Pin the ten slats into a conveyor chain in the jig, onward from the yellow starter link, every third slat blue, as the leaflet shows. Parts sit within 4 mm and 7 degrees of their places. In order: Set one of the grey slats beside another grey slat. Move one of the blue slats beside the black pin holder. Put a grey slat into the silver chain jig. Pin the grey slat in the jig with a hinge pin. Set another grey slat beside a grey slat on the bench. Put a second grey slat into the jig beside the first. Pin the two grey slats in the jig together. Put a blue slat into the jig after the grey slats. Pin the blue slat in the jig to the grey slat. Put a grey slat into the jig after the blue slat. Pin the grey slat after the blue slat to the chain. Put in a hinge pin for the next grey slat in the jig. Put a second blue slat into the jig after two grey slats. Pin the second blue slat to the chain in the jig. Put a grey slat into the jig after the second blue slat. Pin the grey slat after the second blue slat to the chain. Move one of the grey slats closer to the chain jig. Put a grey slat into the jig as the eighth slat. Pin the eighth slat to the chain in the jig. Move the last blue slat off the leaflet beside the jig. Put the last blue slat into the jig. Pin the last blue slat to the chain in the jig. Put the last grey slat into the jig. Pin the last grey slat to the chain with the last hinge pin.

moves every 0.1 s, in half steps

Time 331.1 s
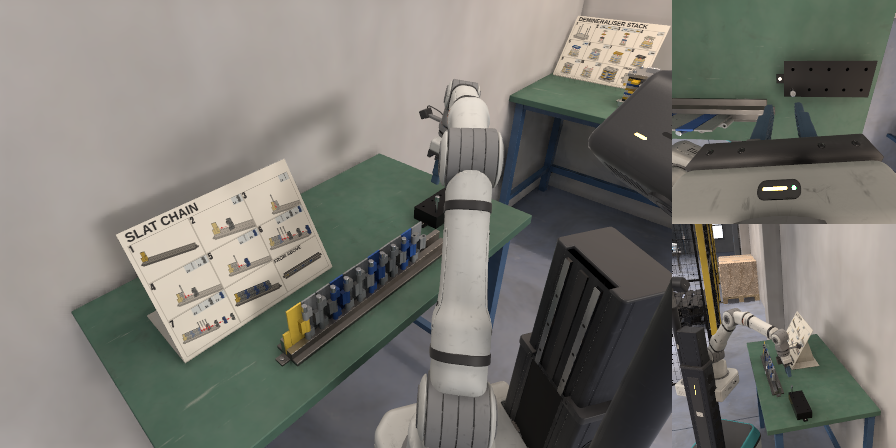C536 R562655517489599507568503573030e554587419

R509548527485516473500
R504540507488510482500
R502526501494504492500
R502516499
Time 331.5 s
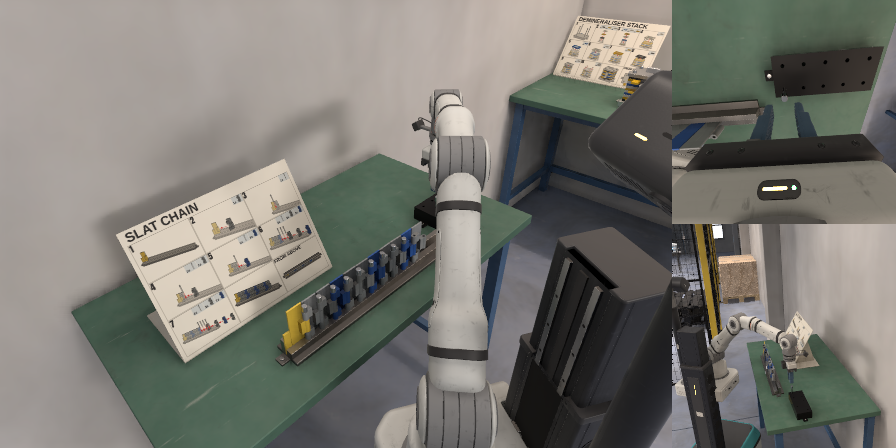C536 R563662519500600500573500569030e552594427

hold
R498502499
hold
R500502500
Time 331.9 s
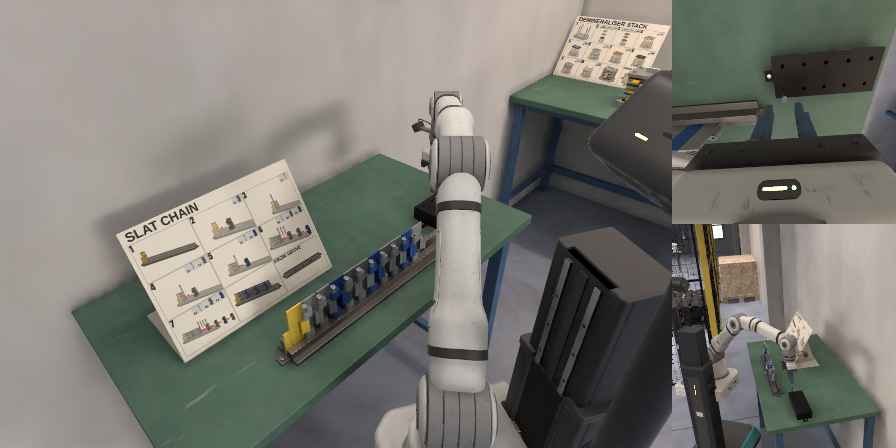C536 R563663519500600500573500569030e552594427

hold
hold
hold
R500514500500502500500
R502528501
